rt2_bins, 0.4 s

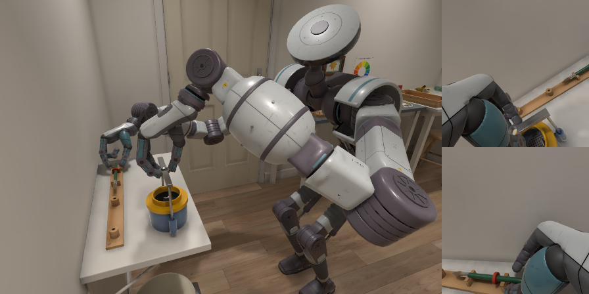R 923 -105 916, 10 72 -69, 99 -4 10, 11, tips 21 36 153, 23 81 155, 9 54 93. L 799 221 1044, -1 2 -100, -100 2 1, 16, tips 22 -39 153, 30 -76 154, 6 -77 155. Base. Camera 878 785 1352, -34 -84 -42, -93 38 1

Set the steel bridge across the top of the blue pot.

0 128 129 124 128 128 128 253 128 132 128 129 124 128 128 128 128 128 128 130 128 128 128 218 128 134 129 128 124 129 128 124 129 128 128 128
